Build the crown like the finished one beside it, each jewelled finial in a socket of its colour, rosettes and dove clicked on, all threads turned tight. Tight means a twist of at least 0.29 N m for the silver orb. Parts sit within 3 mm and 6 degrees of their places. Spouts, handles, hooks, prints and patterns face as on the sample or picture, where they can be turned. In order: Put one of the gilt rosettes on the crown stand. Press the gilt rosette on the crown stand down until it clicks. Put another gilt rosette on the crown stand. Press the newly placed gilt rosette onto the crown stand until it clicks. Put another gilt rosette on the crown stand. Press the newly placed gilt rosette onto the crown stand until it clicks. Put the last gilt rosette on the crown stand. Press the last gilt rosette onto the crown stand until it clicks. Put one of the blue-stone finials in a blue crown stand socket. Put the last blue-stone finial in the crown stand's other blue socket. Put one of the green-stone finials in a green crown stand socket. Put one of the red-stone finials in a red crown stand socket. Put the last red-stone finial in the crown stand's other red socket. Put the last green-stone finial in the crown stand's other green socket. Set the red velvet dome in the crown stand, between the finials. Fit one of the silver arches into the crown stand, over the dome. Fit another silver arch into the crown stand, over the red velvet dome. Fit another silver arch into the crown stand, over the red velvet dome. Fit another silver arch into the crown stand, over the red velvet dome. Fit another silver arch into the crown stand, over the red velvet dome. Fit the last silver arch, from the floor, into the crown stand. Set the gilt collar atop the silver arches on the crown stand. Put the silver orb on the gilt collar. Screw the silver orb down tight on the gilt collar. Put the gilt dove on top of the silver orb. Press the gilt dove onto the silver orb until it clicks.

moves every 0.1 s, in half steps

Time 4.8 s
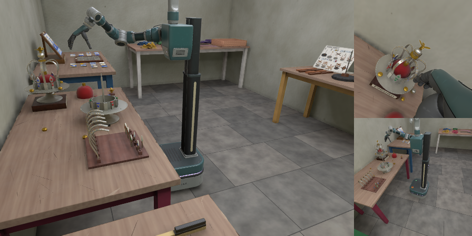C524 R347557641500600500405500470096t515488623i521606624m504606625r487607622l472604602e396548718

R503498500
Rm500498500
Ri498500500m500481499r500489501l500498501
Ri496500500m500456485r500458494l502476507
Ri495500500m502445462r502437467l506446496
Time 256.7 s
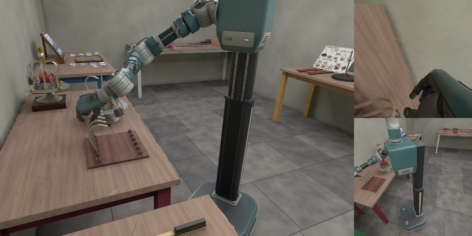C524 R417603461469581550410492458008t515530625i515564625m507543574r490540566l479539559e462550530

R513542476500498500500
R507538488
R505530497
R504518501
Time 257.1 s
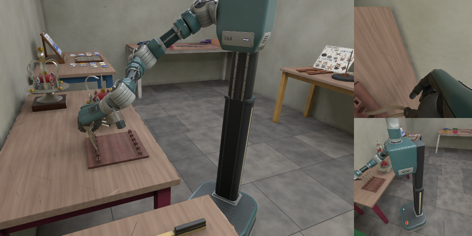C524 R418611457469581550410492457008t515531625i515564625m507543574r490540566l479539559e464552525

R502508501
hold
hold
hold
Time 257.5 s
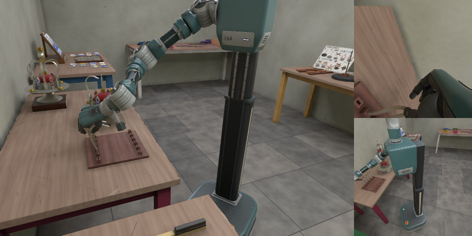C524 R418612457469581550410492457008t515531625i515564625m507543574r490540566l479539559e465553525

R504506507498500500500
R503514514496498501500
R501520518
R496522517
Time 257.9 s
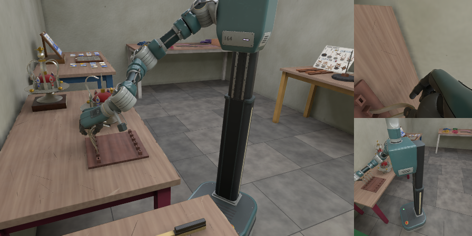C524 R418615459468582548410491456008t515531625i515564625m507543574r490540566l479539559e465553528

R495518514
R498508507
R501502504
hold
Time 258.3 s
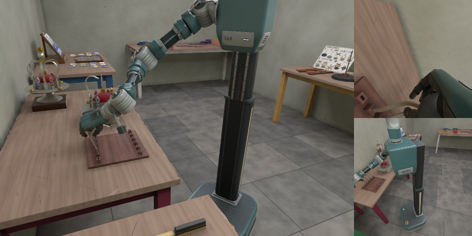C524 R417618461469582548410491457008t515531625i515564625m507543574r490540566l479539559e465554529

hold
hold
Rt500506499i500495500
hold
Rt500506500i500495500
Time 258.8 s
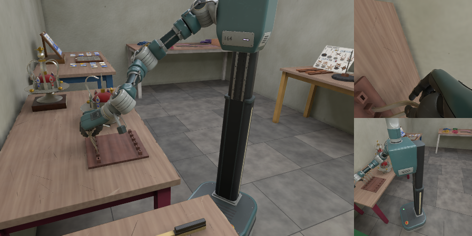C524 R417618461468582548410491457001t515535624i516560626m507543574r490540566l479539559e465554529

Rt500504500i500495500
Rt500504500i500495500
Rt500504500i501494500
Ri500496500
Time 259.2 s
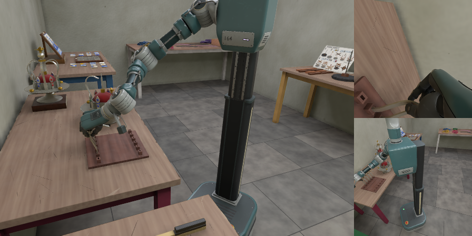C524 R417618461468582548410491457000t515538625i516556626m507543574r490540566l479539559e465554529

Rt501504499i501495498m500500499
Rt501508497i502491496m500500497r500500497l500500498
Rt501510496i502489495
R502494501m500500497r500500497l501500497
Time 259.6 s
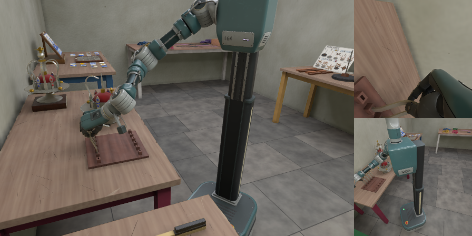C524 R417618461469582548410491457000t515539624i516554625m507543572r490540563l479540557e465554529

R502488500t501511496i502489496m500500497r500500497
R502480500m500500497r500500497l501501498
R504470499m500500497r500500497l500500498
R504462499
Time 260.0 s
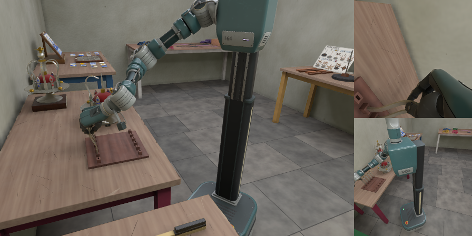C524 R417614461468582548410491457000t515539624i517554625m507544568r490540560l479540554e464553530

R502458501m500500497r500501497l500500498
R502464501
R502474500m500500497l500501498
R502484500r499501498
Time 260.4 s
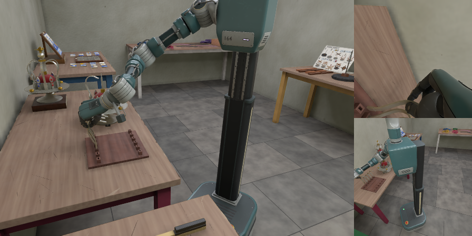C524 R417607461468582548410491457000t515539624i517554625m507544565r490541558l479540552e463551531

hold
Rm500501498r499501499l500501499
hold
hold
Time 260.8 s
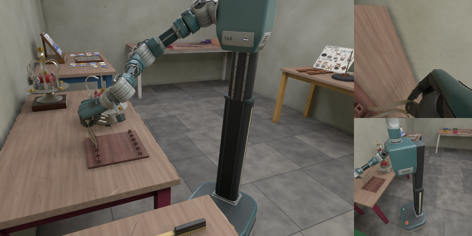C524 R417607461468582548410491457000t515539624i517554625m507545563r490542556l478542551e462551531

R503468503e487484507
R502434508e479472516
R499406513e476464520
R498396517500498498500e475460525
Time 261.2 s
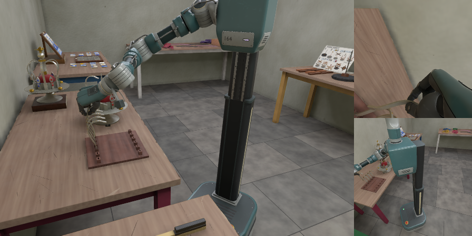C524 R417595463468582548410491456000t515539624i517554625m507545563r490542556l478542551e459546534

R492396527500496500500e476456535
R488410542502494500500
R481434565502492500500
R474456585500488498500
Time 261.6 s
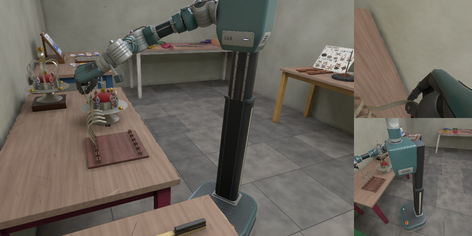C524 R413576472466582546413491452000t515539624i517554625m507545563r490542556l478542551e454536546

R468476603501484498500
R466490612502480500500
R465500614502478500500
R465504614501478498500
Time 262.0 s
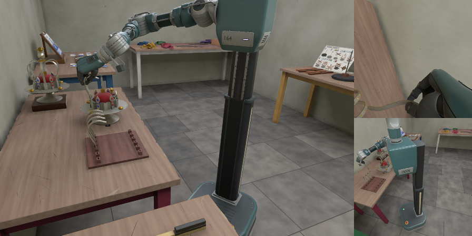C524 R404574499460582541422492438000t515539624i517554625m507545563r490542556l478542551e455518572

R467510614500480498500
R466516612500480498500
R466524610501480498500
R467528607502482500500e525428525
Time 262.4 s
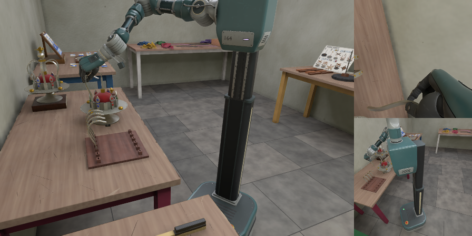C524 R395579523455582535432494427000t515539624i517554625m507545563r490542556l478542551e461493586

R470530602500484500500t502511497r500501499e521454519
R470528594500486498500
R476522578501490498500
R485518562502494500500
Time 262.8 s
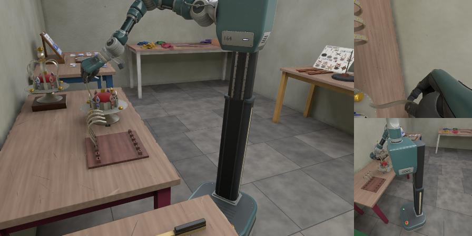C524 R389585542452582531438494421000t516539625i517554625m507545563r490543556l478542551e465485589

R492512541500496500500
R494504524
hold
hold
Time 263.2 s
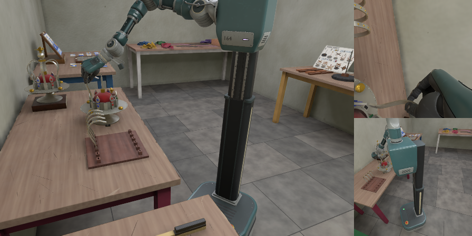C524 R387586546452582530440494421000t516539625i517554625m507545563r490543556l478542551e466485590

R504498499
hold
R502498500
R500496498504502499500
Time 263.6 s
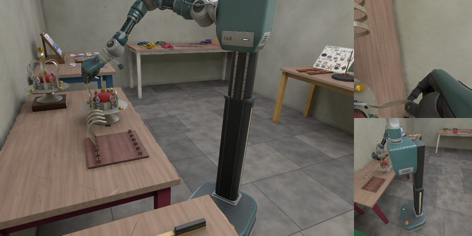C524 R387586546452582531439495421000t516539625i517554625m507545563r490543556l478542551e466485590

R498496499507504496500
R498496499509504494500
R500496498507502494500
hold
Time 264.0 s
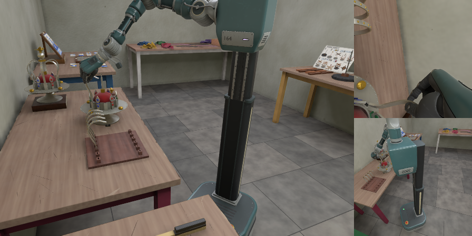C524 R386586546456582536437501422000t516539625i517554625m507545563r490543556l478542551e464484588

R502496500
hold
hold
R504502501
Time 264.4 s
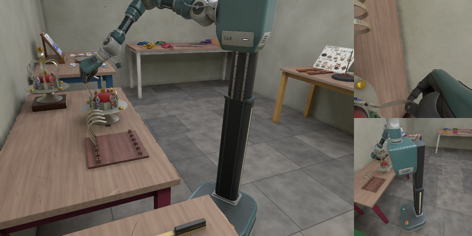C524 R386586546456582536437501422000t516539625i517554625m507545563r490543556l478542551e464484588

R504506501
R504506501502498500500
R504506501
hold
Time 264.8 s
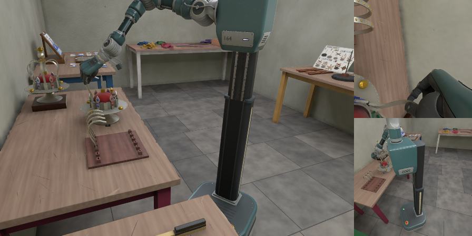C524 R387588546456582536438502421000t516539625i517554625m507545563r490543556l478542551e464485588

hold
hold
hold
R504500501
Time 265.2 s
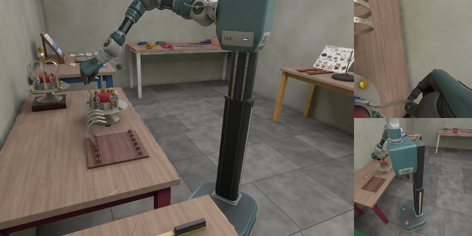C524 R387588546456582536438502421000t516539625i517554625m507545563r490543556l478542551e464485588

R504502501
R502504500
R502504500t501512496i501490497
R504504499
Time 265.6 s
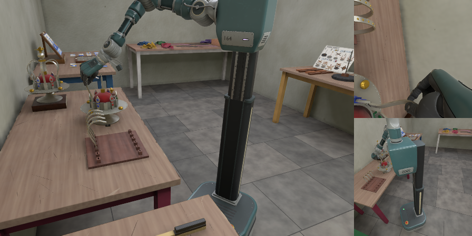C524 R387589546456582536438502421000t516540625i517555626m507545563r490543556l478542551e463486588

R504502501
R502502501
hold
R500500500
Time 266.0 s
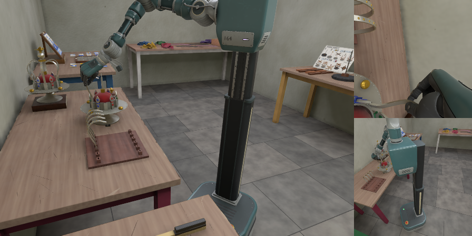C524 R387590546456582536438502421000t516540625i517555626m507545563r490543556l478542551e463487587

hold
R500504502
R502504501
R504496499
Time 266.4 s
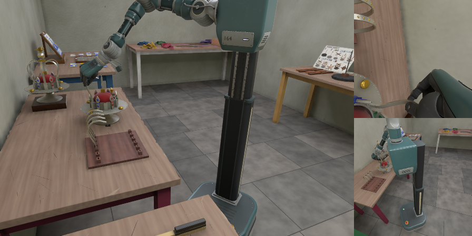C524 R386590546456582536438502421000t516540625i517555626m507545563r490543556l478542551e463488587

R504496499
hold
hold
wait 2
R504502501
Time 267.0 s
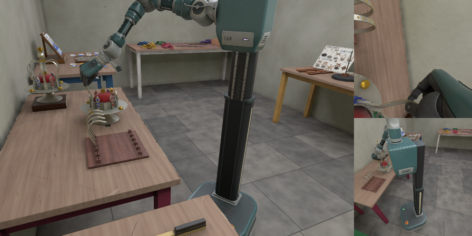C524 R386590546456582536438502421000t516540625i517555626m507545563r490543556l478542551e463487587

R504508501t502522491i503479491m500500502r500500501l500500501
R505514503t505535481i507465480r500500502
R505518503t507542473i509458471m500500501r500500501
R507520502l501500500
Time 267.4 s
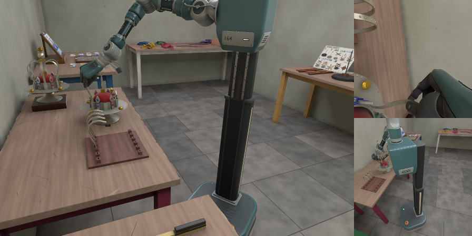C524 R386592546456582536438501421000t515542624i516555626m507545564r490543557l478542552e463489587

R507522504i510457471m500500499r500500499l501500499
R507522504i510456470
R507520504t507539475l500500499
R507516504
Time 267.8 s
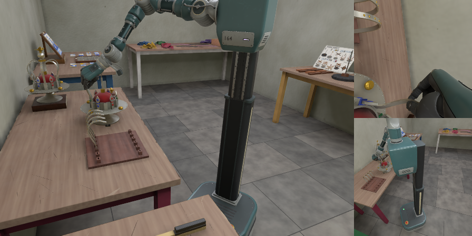C524 R386595546455582536438501421000t515543623i516556626m507545563r490542556l478542551e462491587

hold
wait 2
Rt503521490i505474488
R505506503t500499500i500499500
Ri500501500
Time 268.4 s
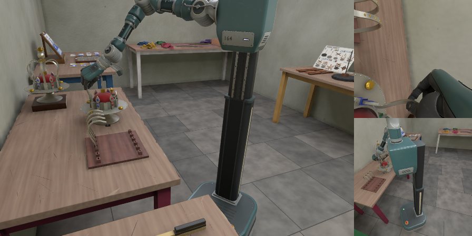C524 R387595546455582536438501421000t515542623i516556626m507545563r490543556l478542551e462491587

R505504503t500499500i500502500
R502498501t500499500i500502500
R502494500t500498500i499502500
R505490497t500491500i499507499m500500502r500499502l500499503
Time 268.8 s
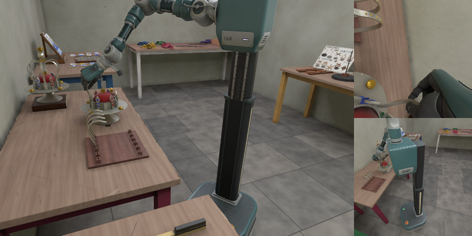C524 R387596547456582536438502421000t515540624i516559626m507545563r490543556l478542551e462491587

R507486494t500491500i499505499m500497504r500498506
R512480491i500503499m500499507l501498506
R516474482500502500500m500500504l501500503
R524470463498504500500m500500503r500500502l500500503
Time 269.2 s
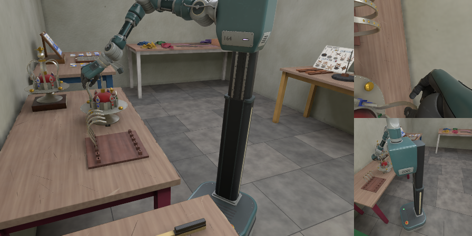C524 R388592544456582537438502422007t514531624i515564625m507543569r490540562l478540556e463489587

R529470445499506502500t501499501m500500502r500500502l500500502
R532476424499510502500r500500502
R534486407499514502500m499500502r500500502
R536496396497518503500m499500502r500500502l501500501
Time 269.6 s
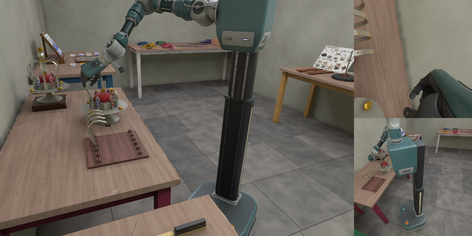C524 R394587531458582538433500426008t515530625i515564625m507543571r490540564l478540558e461493586

R535502392497520505500m500500502
R534508390497522505500m500501502
R536514388497522505500l500499501
R536522390497522505500
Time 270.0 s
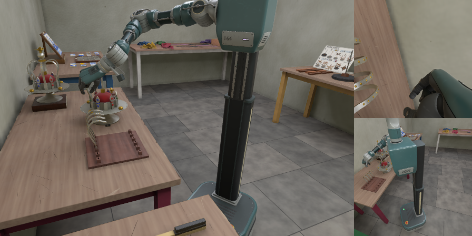C524 R402589505463582543421497438008t515530625i515564625m506543574r490540566l479540559e456517575

R535528394498522507500e494610403
R536532396498520507500
R532534399497518505500
R531538410499516502500
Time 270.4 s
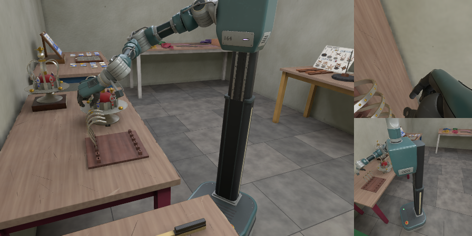C524 R409594484467582547414493450009t515530625i515564625m506544574r490540566l479539560e456539553

R528540423499512504500
R522542441
R515544461499502502500
R509542479500502500500
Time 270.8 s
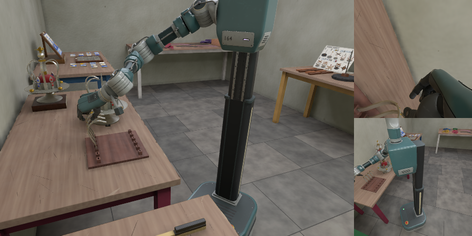C524 R414605468469581549410491457009t515530625i515564625m506544574r490540566l479539560e461549538

R506538490
R503528495
R504518499
R504508501
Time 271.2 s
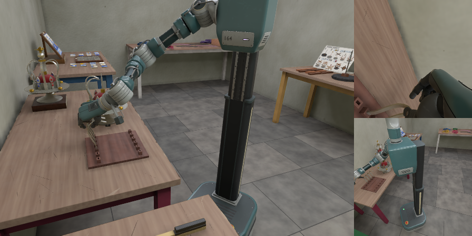C524 R415611467469581549410492457009t515530625i515564625m506544574r490540566l479539560e463552534

hold
hold
R498508507498500500500
R491518515496500501500
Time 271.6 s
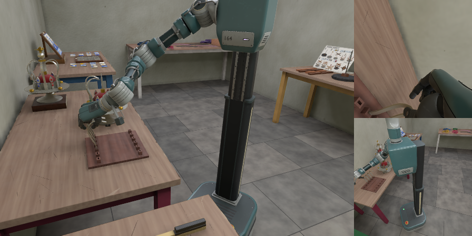C524 R414613467469582549410491457009t515530625i515564625m506544574r490540566l479539560e463552535

R490524519
R492524517
R495518512e497498503
R500510506
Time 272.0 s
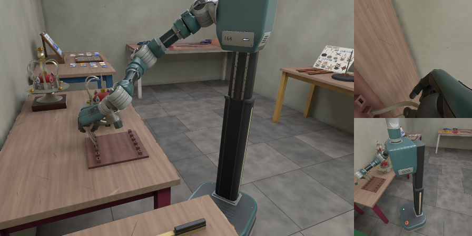C524 R412618470469582548410491457009t515530625i515564625m506544574r490540566l479539560e463553537

R501502504
hold
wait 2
Rt500506500i500496500
hold
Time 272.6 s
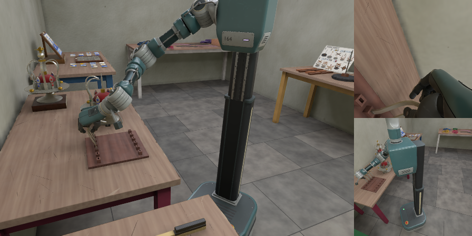C524 R412619470469582548410491457007t515531625i515563625m506544574r490540566l479539560e463553537

Rt499506500i500495500
Rt500506500i501495500
Rt500505500i501495500
Rt500506500i500495500
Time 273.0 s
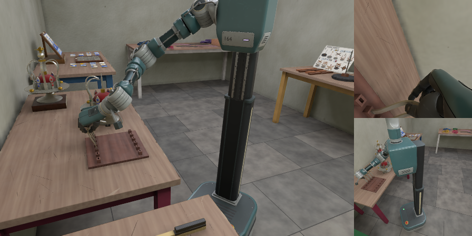C524 R412619470469582548410491457000t515539625i516557626m506544574r490540566l479539560e463553537

Rt500502499i500497500
Rt501506498i501495498l500500499
Rt501510496i502491496m500500497r500500497l501500498
Rt501512496i502490496l501500497
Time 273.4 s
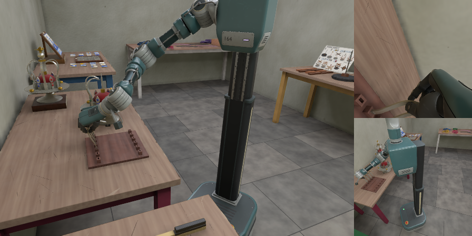C524 R412619470469582548410491457000t515540625i516556625m506544573r490540565l479539559e463553537

R502494501m500500497r500500497
R502488500m500500497r500500497l501501497
R502480500m500500497r500500497
R502470500m500500497r500500497l500500498
